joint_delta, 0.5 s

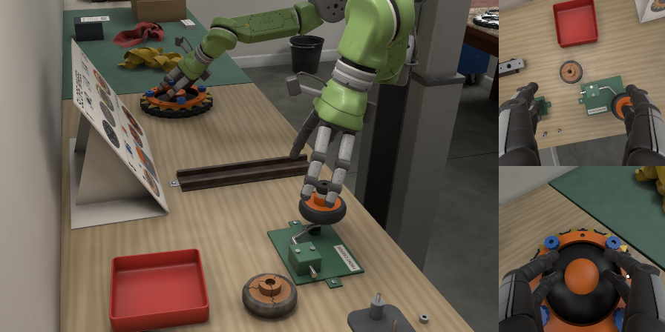R joints 1 -31 39 76 129 63 -52, 479 -319 875, 51 -46 -73, -68 -74 0, 68, tips 18 -42 146, 18 42 146, -18 41 146, -18 -39 146. L joints 54 12 11 101 138 147 149, 399 527 1030, 32 -1 -95, -26 -96 -8, 126, tips 18 74 147, 18 -74 147, -18 -74 147, -18 74 147. Torso joints 848. Base. Camera 706 1192 1438, -26 -84 -48, -96 29 1

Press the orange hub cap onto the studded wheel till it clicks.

R487432575583492601422501t500500500i500500500m500501500r500498500 B500500500
